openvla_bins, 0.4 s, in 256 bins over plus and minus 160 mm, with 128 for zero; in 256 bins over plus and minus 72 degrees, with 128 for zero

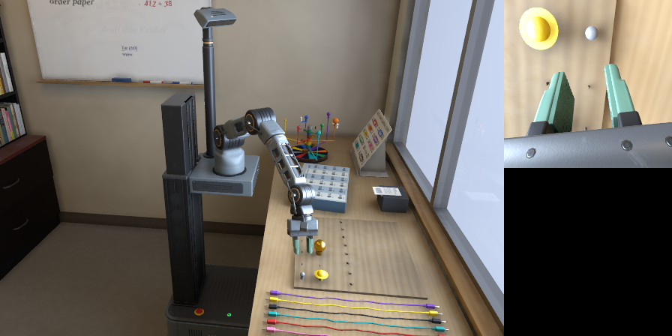R 173 278 1374, 3 100 1, -99 3 -12, 34. Base. Camera 896, 1 -92 -40

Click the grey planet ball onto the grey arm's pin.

125 160 104 128 130 128 92 128 128 128
